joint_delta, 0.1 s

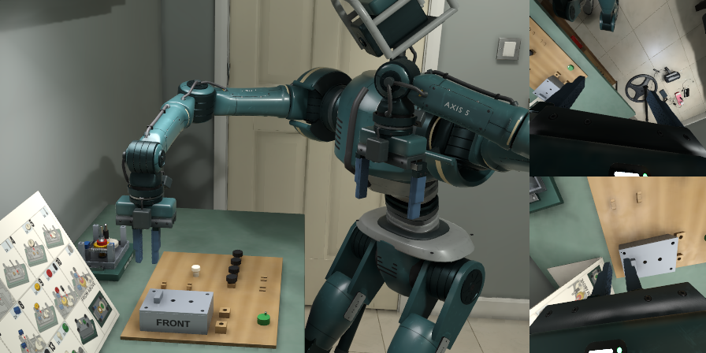R joints 94 22 -105 67 98 -79 -6, 571 -136 128, 0 -1 -100, -77 64 -1, 22. L joints 110 67 -80 130 115 -106 68, 308 249 314, 0 0 -100, 0 100 0, 110. Torso joints 364. Base. Camera 1094 943 671, -58 -76 -30, -80 59 3

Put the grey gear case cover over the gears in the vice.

R481438511456492501521500 B500500500
